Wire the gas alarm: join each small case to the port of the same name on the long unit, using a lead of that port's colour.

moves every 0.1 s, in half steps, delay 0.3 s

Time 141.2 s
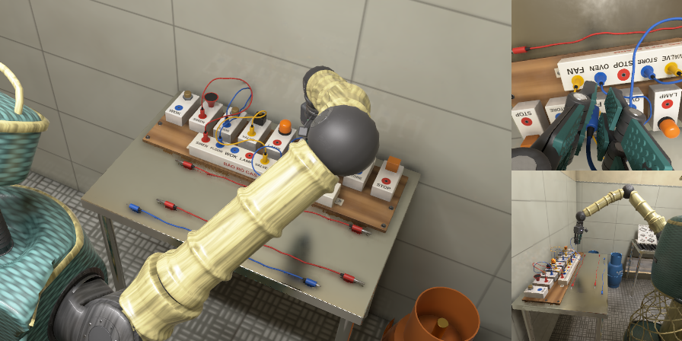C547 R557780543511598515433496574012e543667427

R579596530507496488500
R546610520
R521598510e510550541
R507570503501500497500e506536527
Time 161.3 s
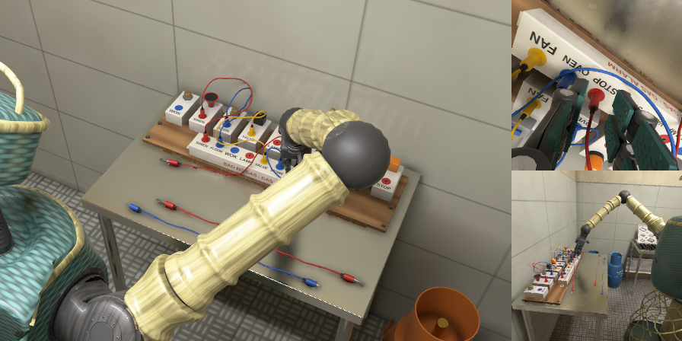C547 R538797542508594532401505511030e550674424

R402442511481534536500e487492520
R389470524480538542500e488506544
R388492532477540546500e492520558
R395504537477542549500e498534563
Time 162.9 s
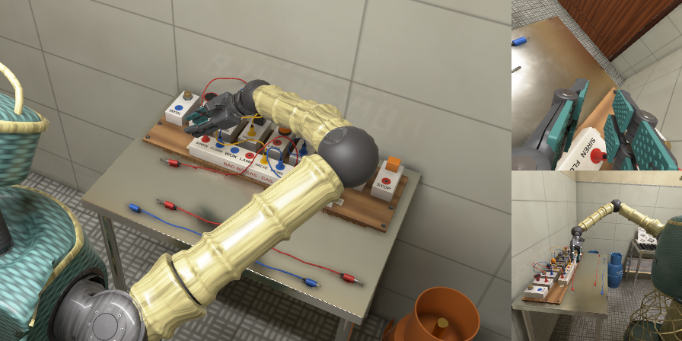C547 R463786563422558523508472596030e552701449

R472608516483536537500e520626513
R484612508487528528500
R492598503491518520500
R498570501
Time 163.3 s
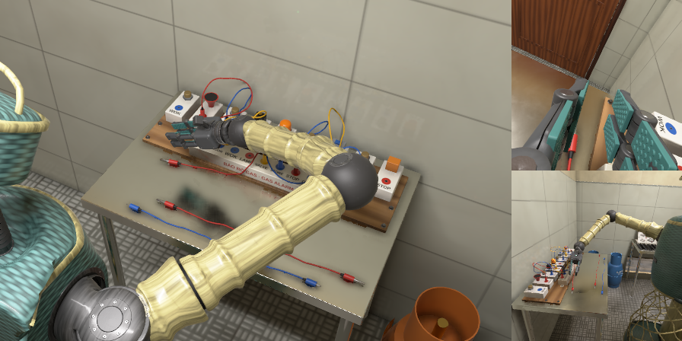C547 R452805568417538540540493591030e557726454

R498540501499504503500
R497516499
hold
R500500500
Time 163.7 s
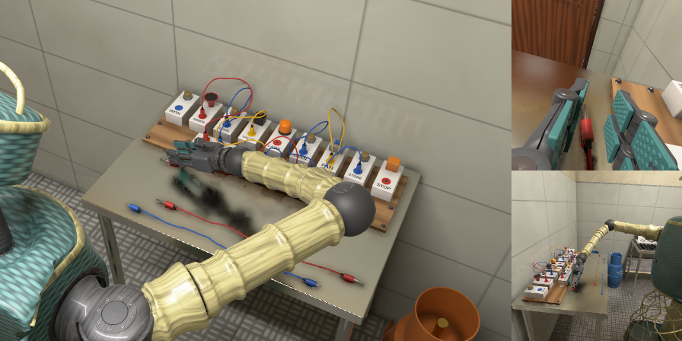C547 R452820568417532545548500588030e559744454

hold
R498502501500500500493
R497504502500502500500
R498508504500504500500
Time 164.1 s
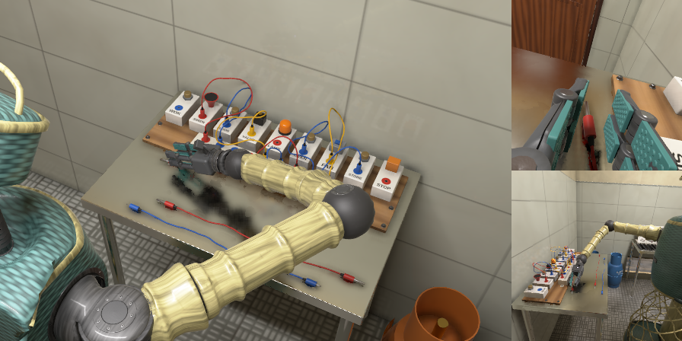C547 R452821568417532545548500588030e559744454

R499510503500506500500
R499512503
R498512501
R500512500
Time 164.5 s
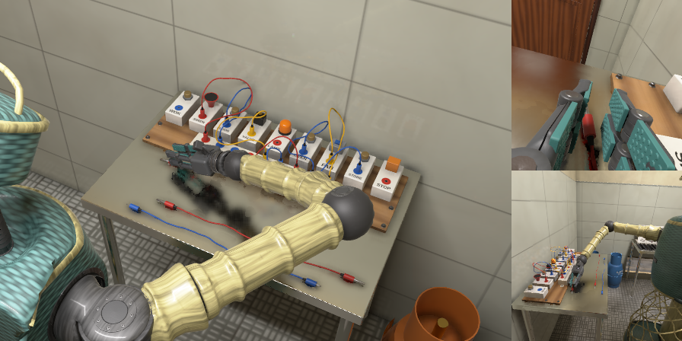C547 R451822569418532548550500586023e559747454

R500512500
R500512500
R500510500
R500510500
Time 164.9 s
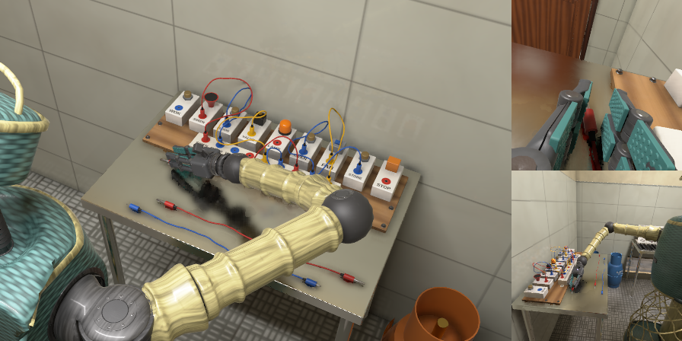C547 R451825569418532548551500586023e559749454

R500500500
hold
hold
hold
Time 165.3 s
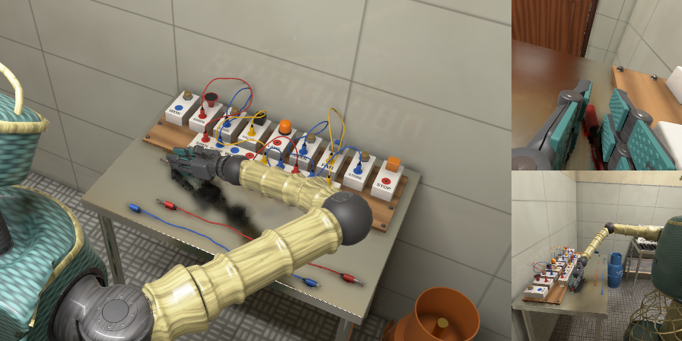C547 R451826569418532548551500586023e559750454

hold
hold
R498500501500500500477
hold
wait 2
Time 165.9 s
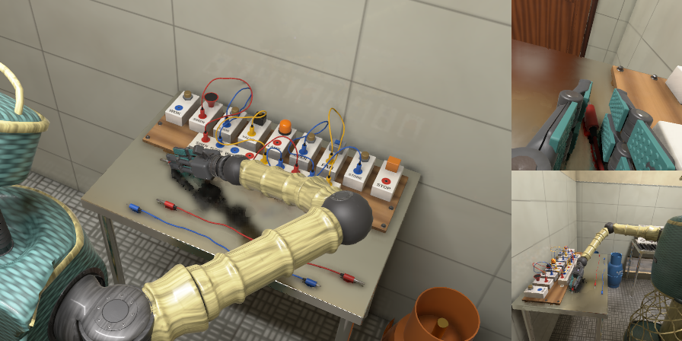C547 R451826569418532548551500586023e559750454

R499496498
R502482496
R507460496501500497500
R512428492501498494500
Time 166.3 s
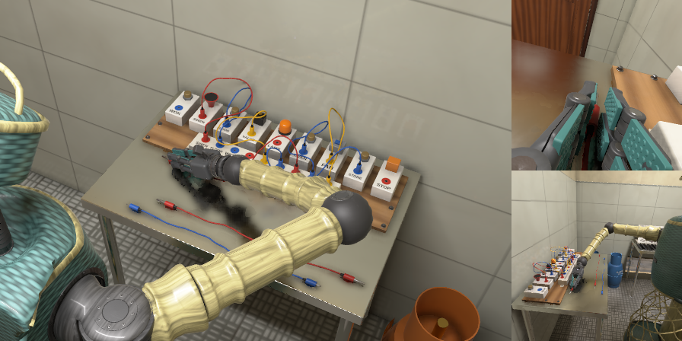C547 R451826569418532548551500586013e559750454

R516402487501494490500
R523394485502490484500e495370484
R530398480501486480500e489362479
R547406474502484477500e483360470
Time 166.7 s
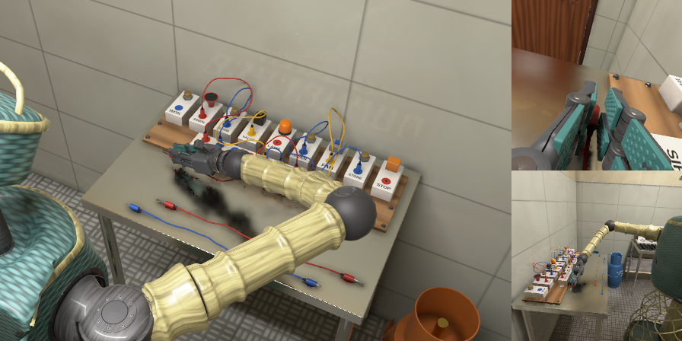C547 R453815568419534548550498586013e560735451

R562416467503484475500e479362461
R575424461502482470500e478370452
R589432454502480466500
R599442450502478463500
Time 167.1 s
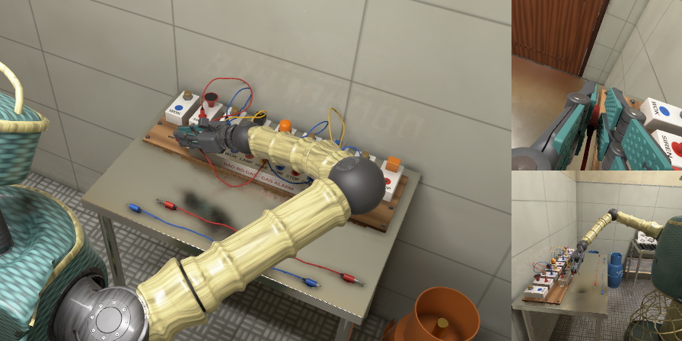C547 R462795563421545541541490591013e558707444

R605452446503476460500
R608458446503474460500
R608462446503474457500e472424449
R609466444502474456500
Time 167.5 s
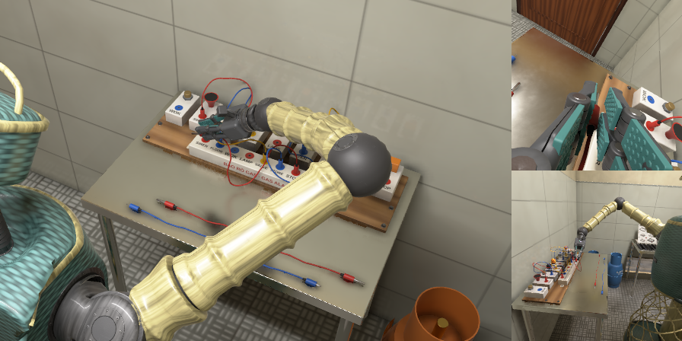C547 R484780551430565531521478595013e553683432

R609468444502474456500
R612470449502472456500
R617474460504472455500e472454468
R623482473504474455500e477464479
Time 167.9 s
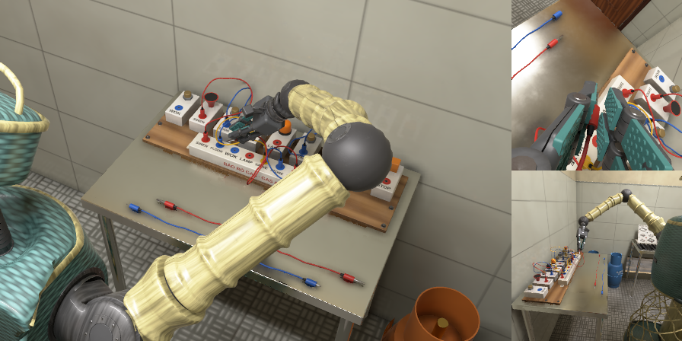C547 R505773541445580523499472596013e548669420

R626488485502474456500e480474491
R628494495502476456500e483482504
R630500506503476457500
R630502513504476459500
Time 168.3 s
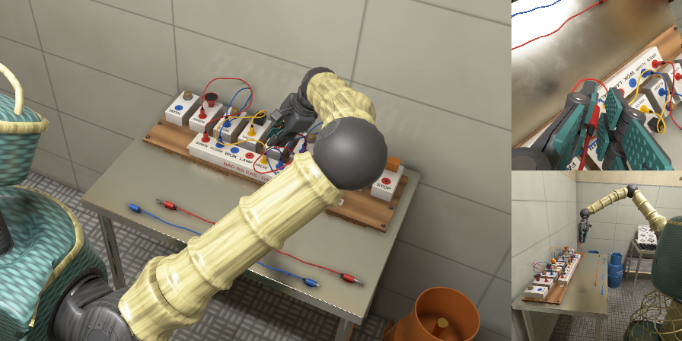C547 R530768533469593517471473592013e543662415

R631506518504478459500
R628508522504480462500e499510527
R630508523503480465500e507522526
R630518523504482469500e512528530
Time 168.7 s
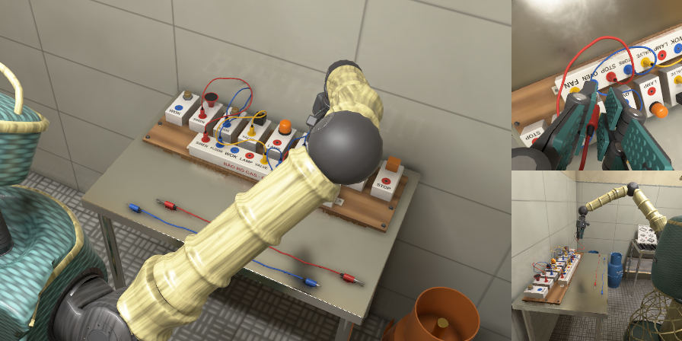C547 R558768535494598517449482584013e542661418

R624538522503484472500e517536534
R607564521503488475500e521544539
R582594516502490482500
R555610512502494489500
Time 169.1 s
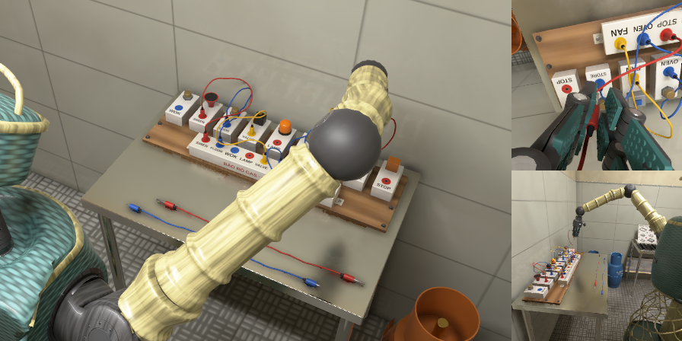C547 R585771540513597520435493576013e545667424

R532612505503498493500
R514596503e512544533
R503566501e510532522
R498538501e504520514
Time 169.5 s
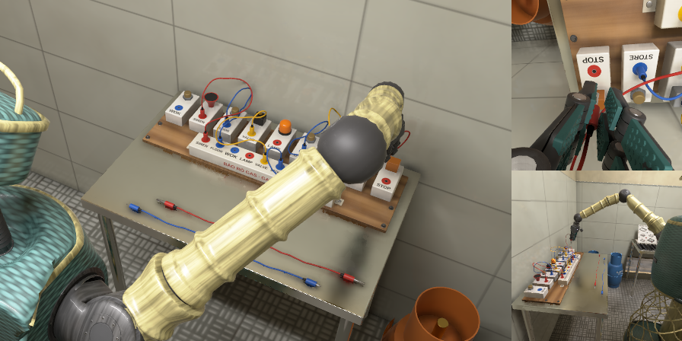C547 R601791543522595522430499572013e549679433

Re502508506
hold
hold
R499500498
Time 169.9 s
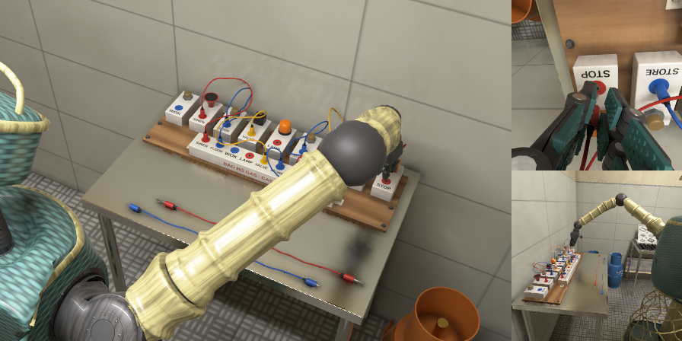C547 R602804543523595523430499572013e551684436

hold
hold
R500502500498500497500
R499504498497500495500
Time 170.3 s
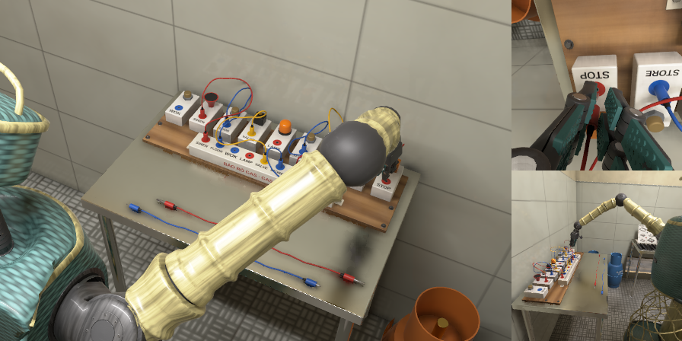C547 R602804543523595523430500572013e551683436

R497506499
R497506499499500498500
R502508499
R500512500
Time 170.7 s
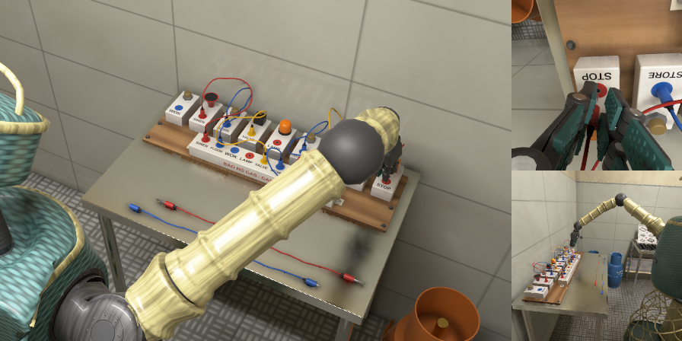C547 R602805543525594522430502571013e549683438

hold
R499504498
hold
hold
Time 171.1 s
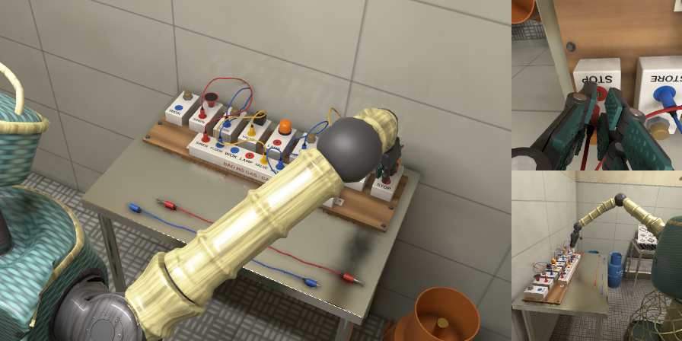C547 R602807543525594521430502571013e549684439

R500512500
R500524500
R500530500
R499530498
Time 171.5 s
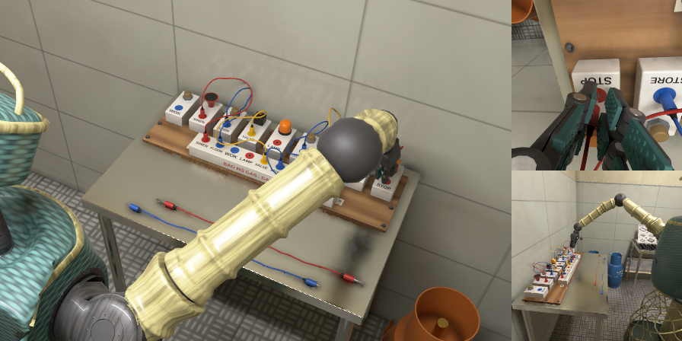C547 R602807543525594522430502571013e550684439

R501530497
R501536497
R502538496
R502530496
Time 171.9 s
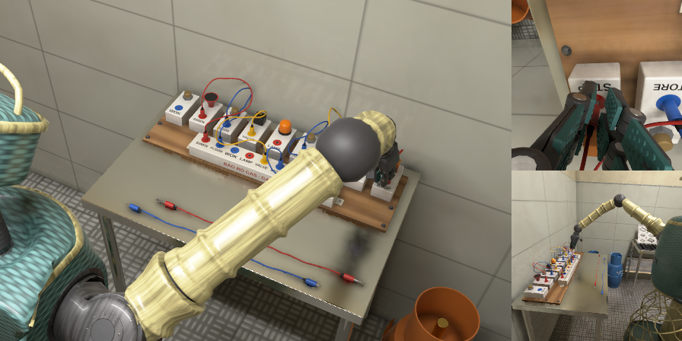C547 R602811543526594523430502571013e549685441

hold
R501522497
R501510497
R499498498e509506492
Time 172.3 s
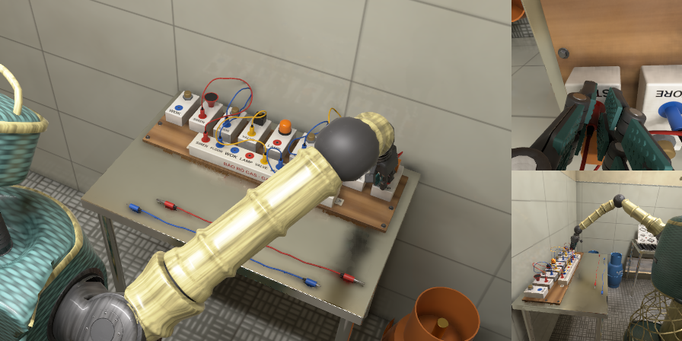C547 R602814543526594523430502571013e549687442

R499496498e508506495
hold
hold
R497498499
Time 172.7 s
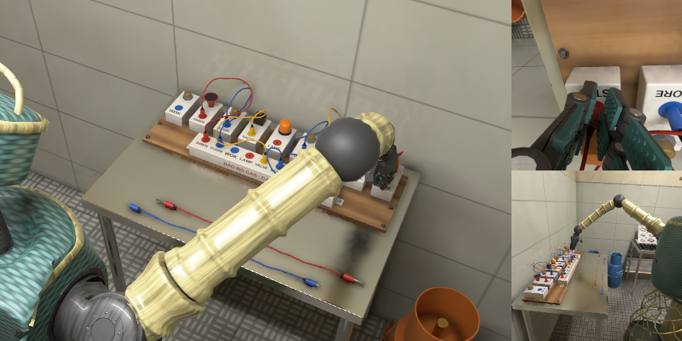C547 R602814543525594522430502571013e550687441

hold
R497498499500500500500
hold
hold
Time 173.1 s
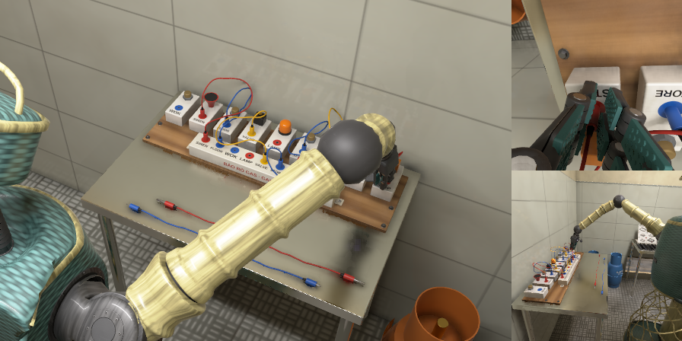C547 R602814543525594522430502571013e550687441

hold
hold
hold
R498498501500500500510
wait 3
R499496498
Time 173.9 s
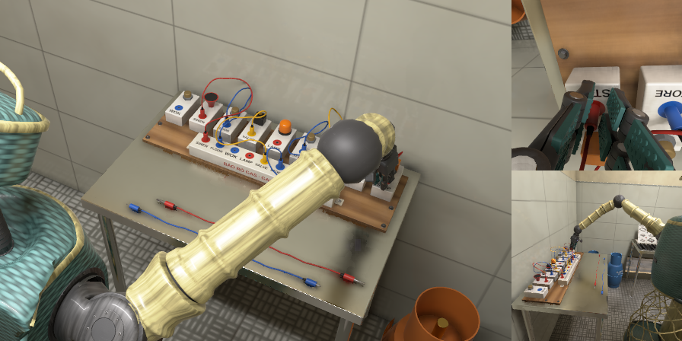C547 R602814543525594522430502571023e550687441

R494480494
R489458490498500501507
R479428483
R471402478e483436452
R456386473501504504500e481430441
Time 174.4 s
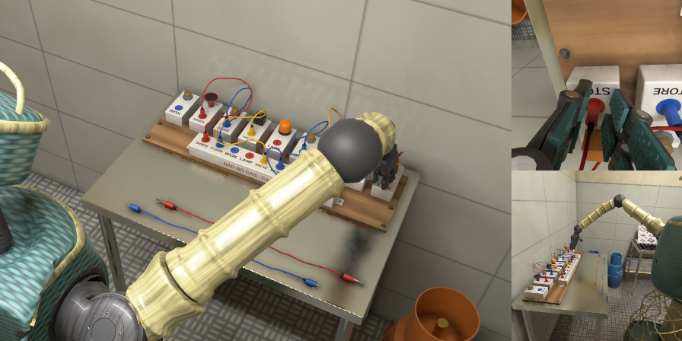C547 R601809542525594522430502571023e549684439

R440388474499506510500e480434439
R415406476496508517500e480444446
R393432479495512522500e480454458
R375460483494516528500e481466471
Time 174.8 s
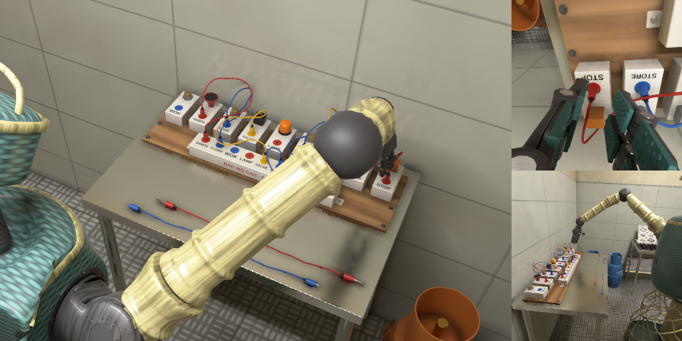C547 R592787537523595521432500573030e545669427

R365482487494516530500e486478483
R363500491495518532500e495490492
R364510493495520537500
R365514494495520539500
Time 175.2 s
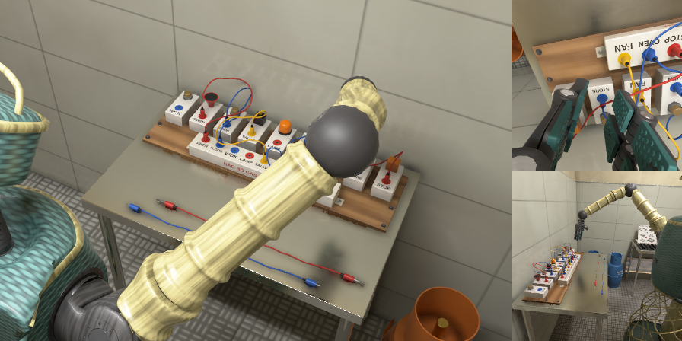C547 R567777533507598517440491580030e541661420

R365516495493522540500
R365518495494524542500e521522499
R365516495494524542500e530530495
R367518493495524544500
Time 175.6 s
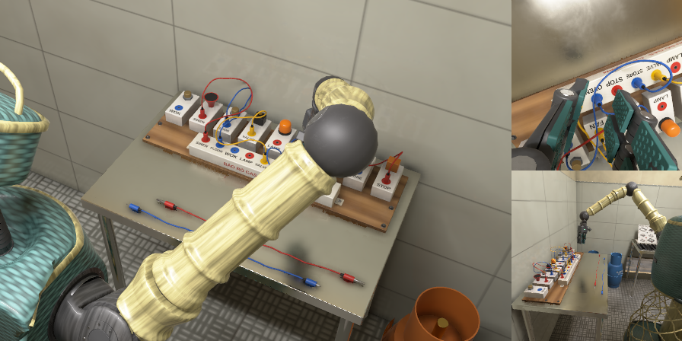C547 R536780531481597513460480590030e541661420

R369518492493524545500
R369518492493524545500
R369518492495524544500
R369520492496524545500e546564501
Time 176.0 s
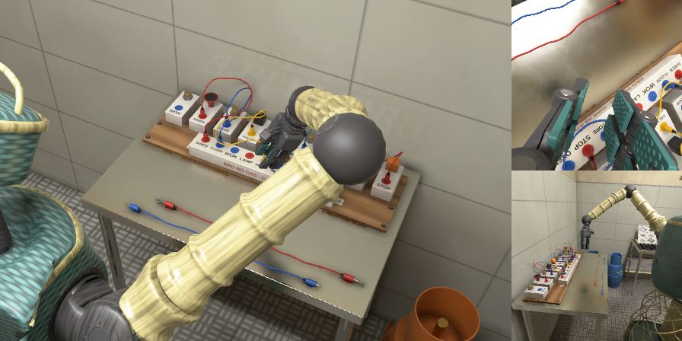C547 R511783529458590514481476595030e546666420

R370522491496524545500e550574503
R370522491495524544500e549580509
R369522492494524542500e546588516
R368522491495524539500e545598521
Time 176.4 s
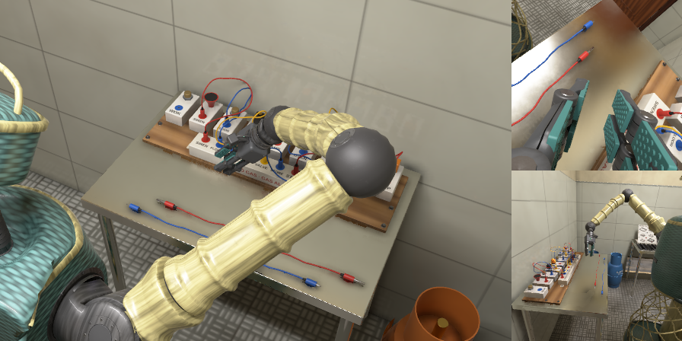C547 R484787528436574521505477597030e553677421

R371524488496522538500e544610527
R378526489497520535500e536610534
R385532491496518531500e527614545
R407542493497514525500e522616541
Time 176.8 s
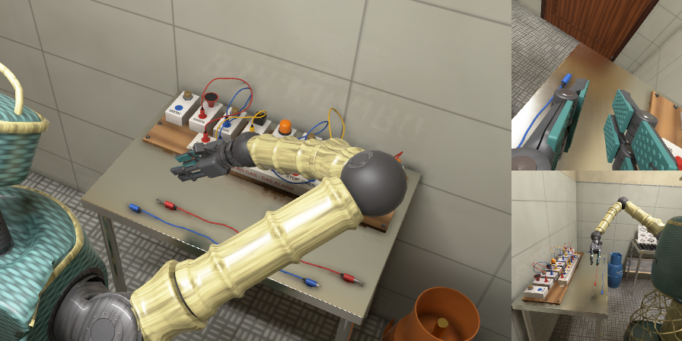C547 R456792525422555530527486595030e561695426

R432550494499510520500e519620533
R445554493499510517500e520628520
R455562493498508516500e519638511
R469578496499508513500e512640507
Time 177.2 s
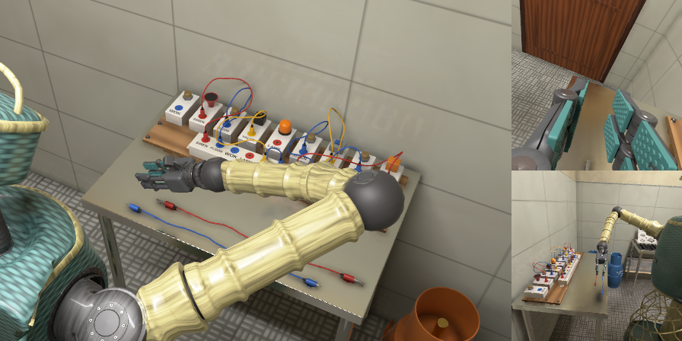C547 R436800524417541537538495592030e565718435

R480584499499508510500
R489572498
R496548498499502503500
R498524501
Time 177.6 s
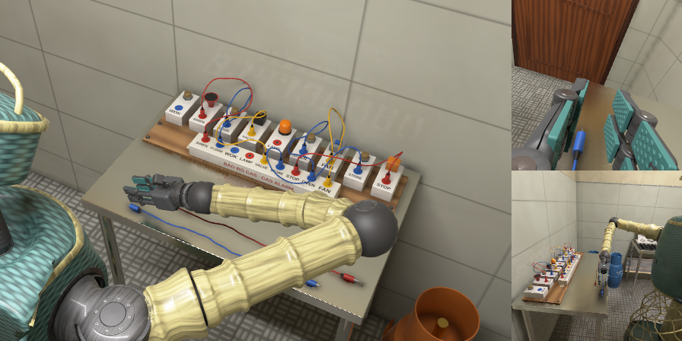C547 R428815523415534541544499590030e568745438

hold
hold
hold
R502502499500498500489
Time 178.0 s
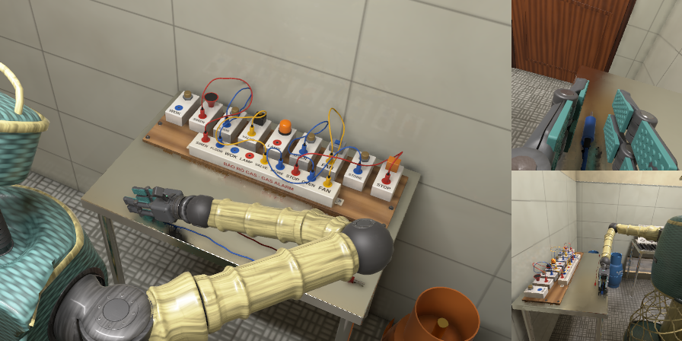C547 R428821523415533542544500590030e568753437

R503504498
R504508499
R502512499
R500512500
R498510501
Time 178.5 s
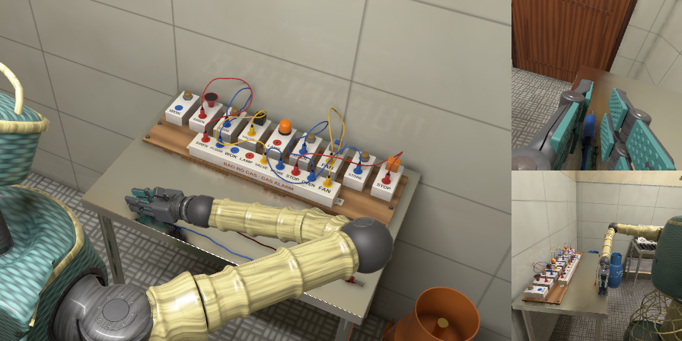C547 R428822523415533541543500590019e568752437

R498512501
R499512498
R500512500
R500510500
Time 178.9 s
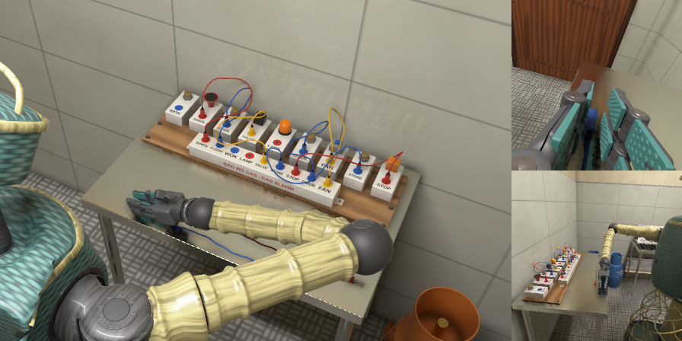C547 R428825523415533541543500590019e568754438

R500500500
hold
hold
hold
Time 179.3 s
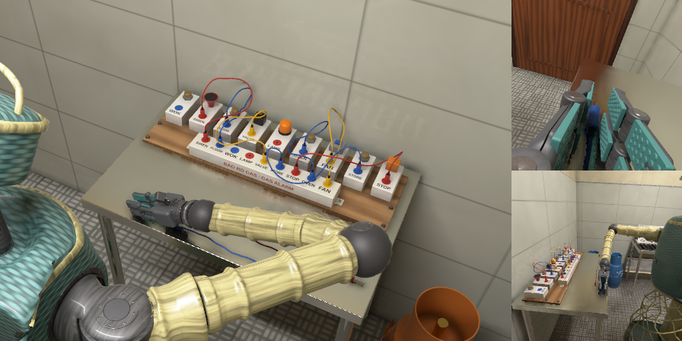C547 R428826522415532541543500590019e568755437

hold
hold
R500500500500500500491
R500500500500500500491
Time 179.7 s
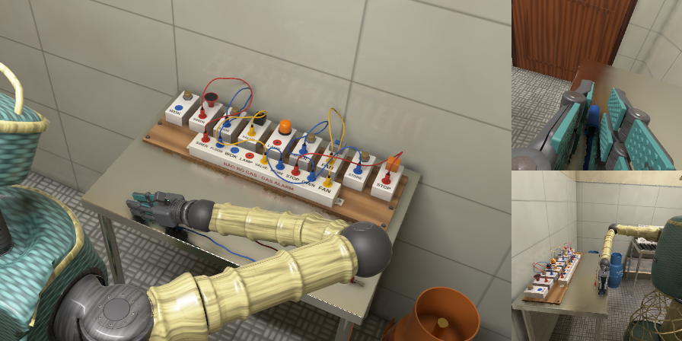C547 R428826522415533541543500590019e568755437

R500500500500500500491
R498500501500500500493
R498500501500500500493
R500500500500500500494
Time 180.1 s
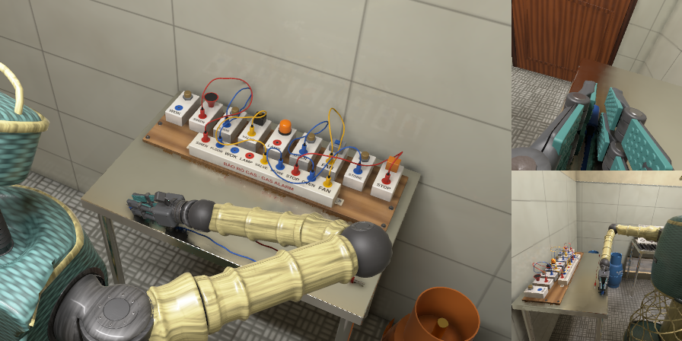C547 R429826522415532541543500590013e568755437

R500496500
R506484498
R512468497501498497500
R519454497502494492500
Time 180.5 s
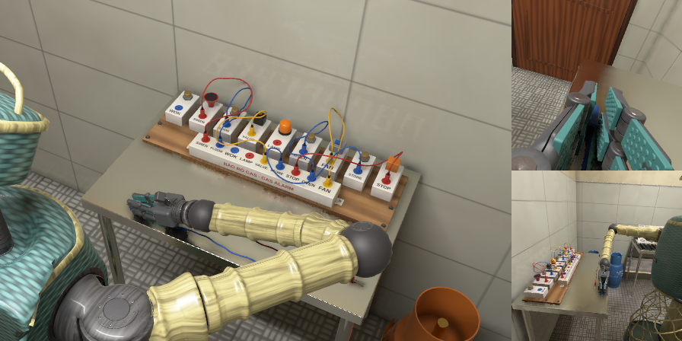C547 R429826523415532541544500590013e568755437

R524446501503492486500e494380509
R528446503502490482500e487368509
R529454508502486477500e473360517
R532464513501484473500e456354528
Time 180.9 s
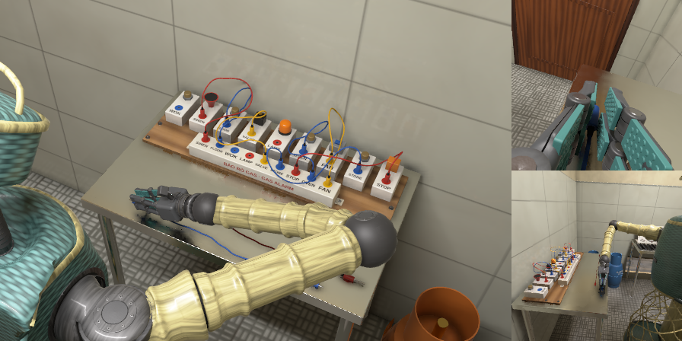C547 R433817522415536539541496591013e568739437

R531470515503482472500e446358530
R531472518504482469500e439364528
R537476521505478461500e425356527
R546478527507474452500e405352533
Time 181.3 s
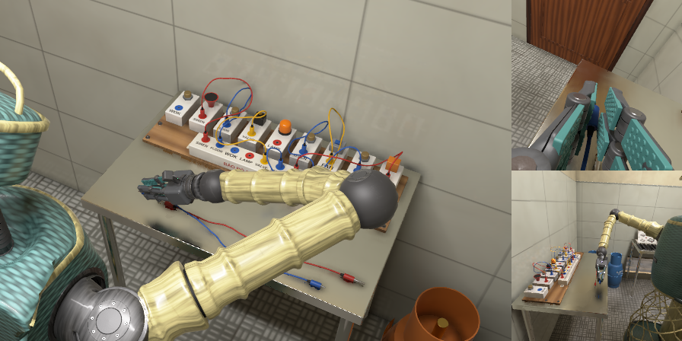C547 R440809524419550531529488595013e561710441

R550482532507470445500e382350539
R553488537508468440500e356350546
R556494538511466436500
R558496538510464434500
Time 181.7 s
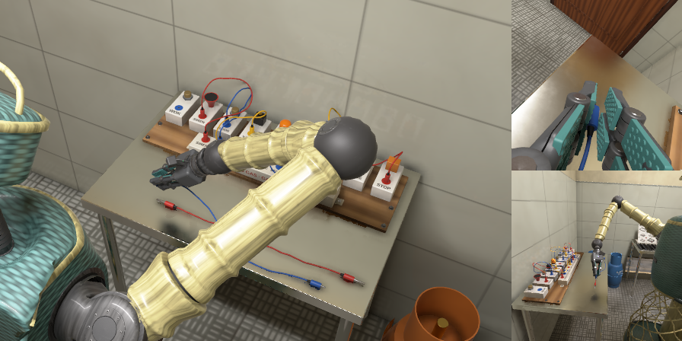C547 R449804529434572521505477597013e543682447

R558498538510464434500
R559500540509466437500
R559502543510468439500e333450544
R563506550510468439500e349472546
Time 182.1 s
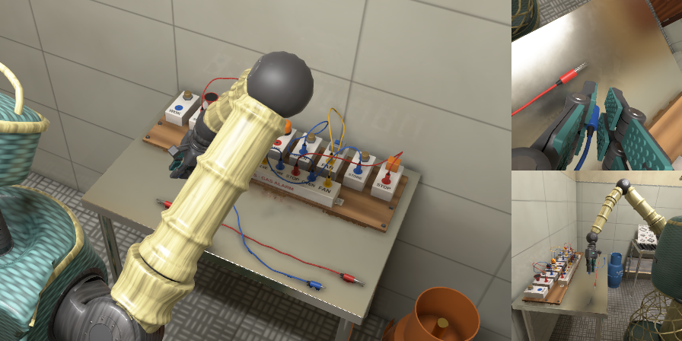C547 R463804538472595514465476591013e508657457

R566508557510468441500e355492552
R569512570509468444500e347512559
R567512581508474454500e373530561
R561512589506486472500e449544554
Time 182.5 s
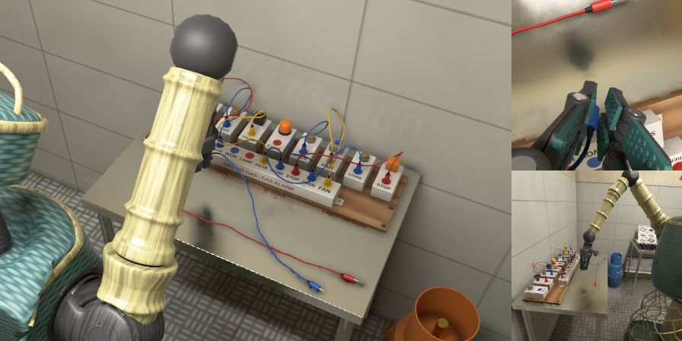C547 R475805547505598518440489579013e478650467

R551512582e511544543
R538512559e526536529
R520506535e515522516
Re504510507
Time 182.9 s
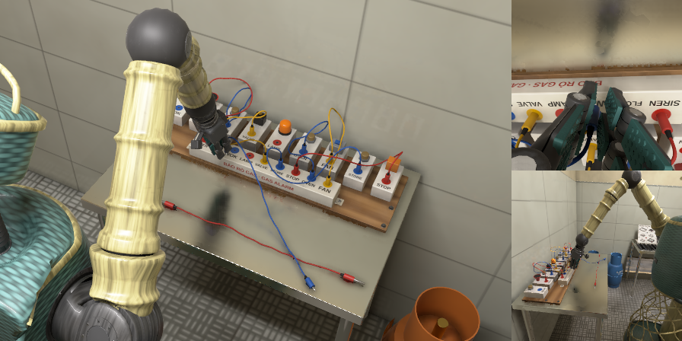C547 R488808565523595522430500572013e467658477

R498498504
hold
hold
hold
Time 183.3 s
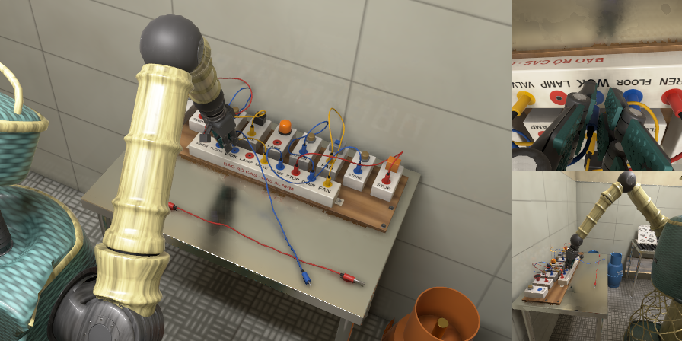C547 R490808569523594523430500571013e469661479

hold
hold
hold
hold
